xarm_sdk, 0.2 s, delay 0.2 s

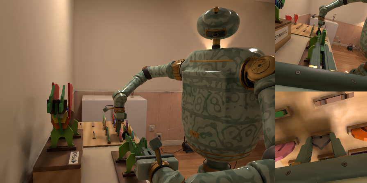R 352 -460 28, 0 0 -100, -17 -98 0, 39. L 462 144 161, -17 -98 1, -98 17 0, 6. Base. Camera 745 693 428, -40 -91 -12, -92 40 4
right.set_servo_cartesian([352.1, -460.2, 28.3, -179.9, -0.2, -10.0])
right.set_gripper_position(301)
left.set_servo_cartesian([462.1, 144.0, 160.6, -10.4, -89.2, 90.4])
left.set_gripper_position(43)
base.move(0.0, 0.0, 0.0)

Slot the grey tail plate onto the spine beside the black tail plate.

right.set_servo_cartesian([361.5, -443.7, 80.2, -179.9, -0.3, -4.1])
right.set_gripper_position(224)
left.set_servo_cartesian([462.2, 144.1, 160.2, -11.3, -89.2, 91.4])
left.set_gripper_position(0)
base.move(0.0, -0.1, 0.0)
